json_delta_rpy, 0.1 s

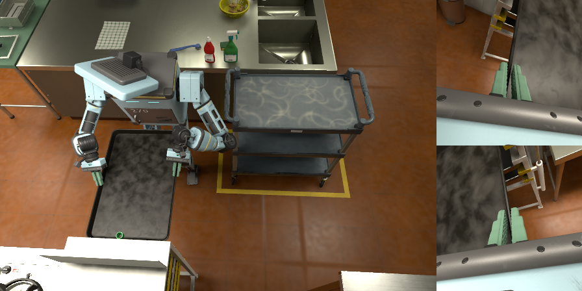R 520 -184 1096, 68 20 -71, 2 -97 -25, 9. L 457 193 1102, 68 -15 -72, 1 -98 21, 9. Base. Camera 1055 483 2444, -50 -6 -87, -6 100 -3

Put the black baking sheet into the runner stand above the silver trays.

{"right": {"position": {"x": 11.0, "y": 0.1, "z": 0.5}, "grip": 0.00}, "left": {"position": {"x": 11.1, "y": 0.1, "z": 0.2}, "grip": 0.00}}
